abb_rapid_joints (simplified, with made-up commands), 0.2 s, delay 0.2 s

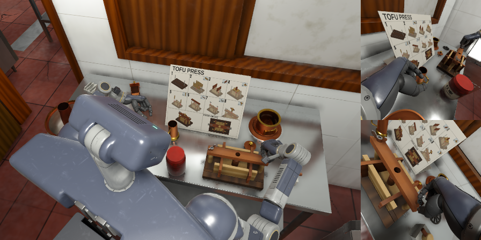R joints 41 44 -41 69 55 -79 -49, 576 -255 154, 0 0 -100, 68 74 0, 8, tips 5 29 124, 17 61 125, 7 44 74, -10 40 66, -21 39 59. L joints 77 52 -71 69 106 -80 -20, 469 311 202, -23 -73 -65, -96 30 0, 5, tips 15 -32 125, 16 -61 125, 6 -44 74, -10 -40 66, -22 -39 60. Torso joints 770. Base. Camera -107 -258 1179, 51 34 -79, 53 -85 -2
T_ROB_R: MoveAbsJ [40.7,43.9,-40.5,69.1,55.3,-78.9,-48.8], v10, fine, tool0;
T_ROB_R: g_MoveTo 8.1;
T_ROB_R: Set_thumb [4.9,29.4,123.9];
T_ROB_R: Set_index [17.0,61.3,125.4];
T_ROB_R: Set_middle [6.6,43.7,74.2];
T_ROB_R: Set_ring [-9.5,40.1,66.0];
T_ROB_R: Set_little [-21.1,39.1,59.3];
T_ROB_L: MoveAbsJ [76.8,51.7,-71.0,68.6,105.9,-79.8,-20.0], v10, fine, tool0;
T_ROB_L: g_MoveTo 5.1;
T_ROB_L: Set_thumb [14.6,-32.4,124.6];
T_ROB_L: Set_index [15.8,-60.9,125.3];
T_ROB_L: Set_middle [6.1,-44.0,73.9];
T_ROB_L: Set_ring [-9.8,-39.9,66.0];
T_ROB_L: Set_little [-21.5,-38.7,59.9];
Set_torso [770.0];
Set_base [0.0,0.0,0.0];

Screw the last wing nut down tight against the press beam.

T_ROB_R: MoveAbsJ [41.4,37.1,-40.6,79.7,38.8,-73.5,-23.3], v300, fine, tool0;
T_ROB_R: g_MoveTo 0.0;
T_ROB_R: Set_thumb [22.4,35.6,123.5];
T_ROB_R: Set_index [15.3,61.0,126.4];
T_ROB_R: Set_middle [6.6,43.6,74.2];
T_ROB_R: Set_ring [-9.6,40.3,65.3];
T_ROB_R: Set_little [-20.7,39.2,59.3];
T_ROB_L: MoveAbsJ [76.7,51.7,-71.0,68.6,105.9,-79.7,-19.9], v10, fine, tool0;
T_ROB_L: Set_thumb [14.8,-32.4,124.7];
T_ROB_L: Set_index [15.3,-60.9,125.3];
T_ROB_L: Set_middle [6.1,-43.9,73.8];
T_ROB_L: Set_ring [-9.8,-39.8,66.0];
T_ROB_L: Set_little [-21.3,-38.6,59.9];
Set_base [0.2,0.0,0.0];
